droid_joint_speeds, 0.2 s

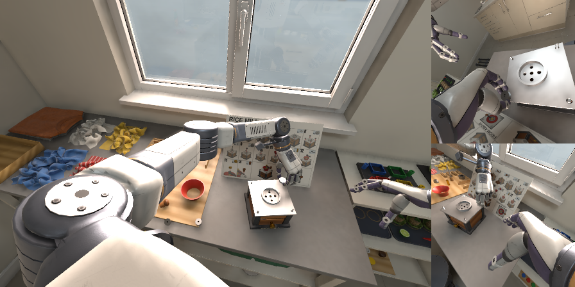R joints 54 21 -39 59 82 -78 -26, 633 -102 223, -35 26 -90, 61 79 0, 96, tips 15 -12 123, 21 106 124, 4 106 125, -13 107 122, -28 104 102. L joints 65 23 -75 45 109 -75 -93, 620 152 131, 0 0 -100, 23 97 0, 20, tips 14 -29 124, 23 -64 125, 6 -63 125, -10 -43 56, -22 -42 51. Torso joints 888. Base. Camera 112 55 754, 53 49 -69, 68 -74 0

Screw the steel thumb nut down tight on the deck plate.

[0.00, -0.01, 0.00, -0.01, 0.00, 0.00, 0.00, 0.00, 0.000, 0.000, 0.000, 0.000, 0.000, 0.000, 0.000, 0.000, 0.000, 0.000, 0.000, 0.000, 0.000, 0.000, 0.000, -0.22, 0.65, -0.05, 1.26, -0.45, 1.34, 2.09, 0.73, -0.001, 0.015, 0.003, 0.000, -0.010, 0.000, -0.001, -0.015, 0.000, 0.000, 0.000, 0.000, 0.000, 0.000, 0.000, 0.000, 0.000, 0.000, 0.00]
